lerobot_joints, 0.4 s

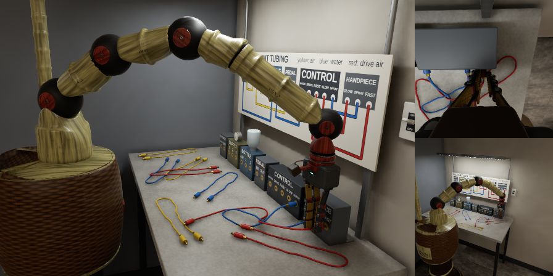R joints 33 53 14 57 1 54 -34, 677 -424 65, 1 0 -100, 1 -100 0, 13. Torso joints 257. Base. Camera 128 -1084 516, 32 91 -26, 94 -33 2
{"j1.pos": 33.4, "j2.pos": 53.2, "j3.pos": 14.2, "j4.pos": 57.4, "j5.pos": 0.5, "j6.pos": 54.4, "j7.pos": -34.3, "grip.pos": 10, "t1.pos": 257.5, "forward.pos": 0.0, "left.pos": 0.0, "turn_left.pos": 0.0}

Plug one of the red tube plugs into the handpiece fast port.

{"j1.pos": 32.7, "j2.pos": 56.3, "j3.pos": 12.5, "j4.pos": 53.8, "j5.pos": 0.5, "j6.pos": 56.6, "j7.pos": -33.6, "grip.pos": 0, "t1.pos": 257.5, "forward.pos": 0.0, "left.pos": 0.0, "turn_left.pos": 0.0}
